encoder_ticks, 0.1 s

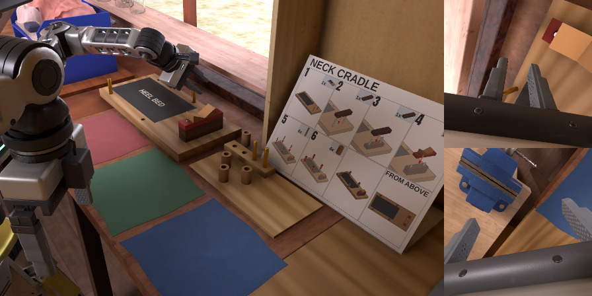R joints 140 46 -100 117 -48 98 -109, 302 -159 1156, 0 0 -100, 0 100 0, 110. L joints 85 103 -76 125 -124 78 -14, 385 523 1040, 52 47 -71, -41 -60 -69, 28. Torso joints 390. Base. Camera 520 -501 1517, -6 83 -56, 100 8 1
3642,2568,905,3376,1507,3162,805,110,3021,3214,1179,3465,635,2931,1890,28,390,0,0,2048

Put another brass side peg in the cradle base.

3642,2568,905,3376,1507,3162,805,110,3015,3174,1203,3456,643,2969,1799,28,390,0,0,2048
